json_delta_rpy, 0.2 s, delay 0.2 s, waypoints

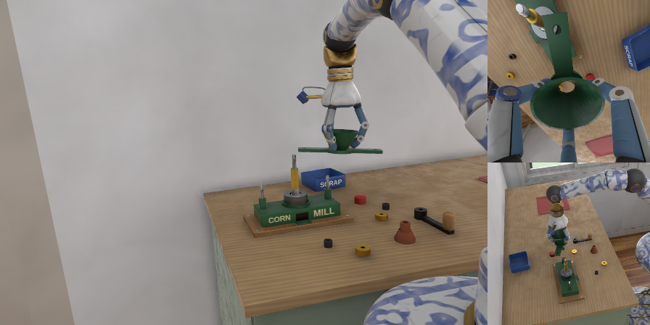R 624 -32 184, 0 0 -100, 57 -82 0, 48, tips 0 -36 145, 27 15 146, -25 14 146. Base. Camera -213 364 369, 96 -17 -23, -19 -98 -8

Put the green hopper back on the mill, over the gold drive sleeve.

{"arm": {"position": {"x": -1.3, "y": 92.6, "z": 26.6}, "rotation": {"roll": 0.2, "pitch": 0.0, "yaw": 0.2}, "grip": 0.24, "thumb": {"thumb_x": 0.0, "thumb_y": 4.4, "thumb_z": -0.9}, "index": {"index_x": -10.9, "index_y": -3.2, "index_z": -3.0}, "middle": {"middle_x": 10.9, "middle_y": -4.2, "middle_z": -3.0}}, "base": {"forward": 0.1, "left": -0.1, "turn_left": 0.0}}
